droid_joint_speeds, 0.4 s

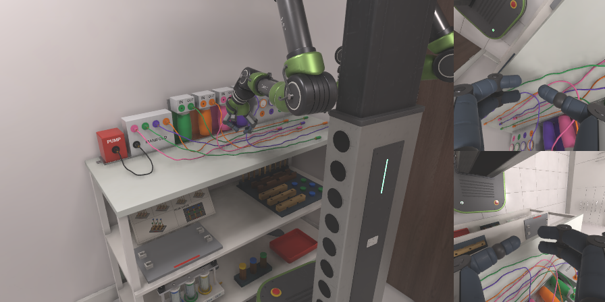R joints -19 -43 140 0 -99 -81, 168 -96 208, -13 63 -77, -11 76 64, 22, tips 0 -20 129, 12 19 131, -12 19 130. L joints -6 -37 129 -23 -58 -117, 315 206 153, 17 -22 -96, 72 69 -3, 21, tips 0 20 130, 12 -18 131, -12 -18 131. Torso joints 816. Base. Camera -730 764 591, 83 -39 -40, -44 -90 -4

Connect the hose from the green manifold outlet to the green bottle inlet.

[0.00, 0.00, 0.00, 0.00, 0.00, 0.00, 0.83, 0.000, 0.000, 0.000, 0.000, 0.000, 0.000, 0.000, 0.000, 0.000, 0.00, 0.00, 0.00, 0.00, 0.00, 0.00, 0.83, 0.000, 0.000, 0.000, 0.000, 0.000, 0.000, 0.000, 0.000, 0.000, 0.000, 0.049, -0.128, -0.526]
